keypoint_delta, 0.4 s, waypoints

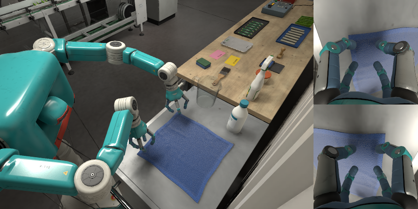R -78 738 445, 26 94 -21, -6 24 97, 50, tips 0 -32 123, 32 0 123, 0 31 123, -31 0 123. L 86 741 651, 26 94 -21, 96 -24 12, 50, tips 0 32 123, 31 0 123, 0 -31 123, -31 0 123. Camera 1773, -2 73 68, 100 3 0

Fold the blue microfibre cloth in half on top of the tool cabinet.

R496525493t500500500i500500500m500500500r500500500 L500524493504498500496500499t500500500i501500500m500499500r499500500
